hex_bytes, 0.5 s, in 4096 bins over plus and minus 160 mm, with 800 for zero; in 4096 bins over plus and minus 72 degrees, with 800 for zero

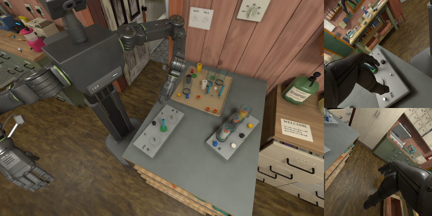R -402 477 111, 0 100 0, 75 0 -67, 81, tips 13 -10 103, 18 89 104, 3 90 105, -11 90 102, -24 88 86. L -8 645 526, 0 100 -1, 59 0 81, 58, tips 13 -4 105, 20 -75 105, 6 -75 105, -8 -34 56, -18 -33 50. Base. Camera 1651, -3 81 58, 100 4 0

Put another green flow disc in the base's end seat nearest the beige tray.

800800800800800800000800800800800800800800800800800800800800800800819DCD7BD807805794490800800800800800800800800800800800800800800800800800800
